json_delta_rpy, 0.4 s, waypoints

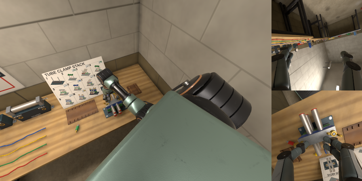R 508 -252 135, -1 -1 -100, 61 79 -1, 38, tips 0 -30 146, 12 25 147, -12 25 147. L 299 505 133, 63 72 -29, -65 70 30, 126, tips 0 75 145, 12 -74 147, -12 -74 147. Base. Head -47 54. Camera 96 -48 825, 40 -43 -81, -73 -68 0

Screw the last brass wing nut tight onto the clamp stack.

{"right": {"position": {"x": -7.3, "y": -32.3, "z": -3.3}, "rotation": {"roll": 0.3, "pitch": -0.3, "yaw": 13.1}, "grip": 0.27, "thumb": {"thumb_x": 0.0, "thumb_y": 4.2, "thumb_z": -0.5}, "index": {"index_x": 0.0, "index_y": -0.4, "index_z": -0.4}, "middle": {"middle_x": 0.0, "middle_y": 0.1, "middle_z": -0.4}}, "left": {"position": {"x": 4.4, "y": -3.2, "z": 0.4}, "rotation": {"roll": 0.2, "pitch": 0.3, "yaw": 0.0}}, "base": {"forward": 0.8, "left": -0.3, "turn_left": 0.0}}
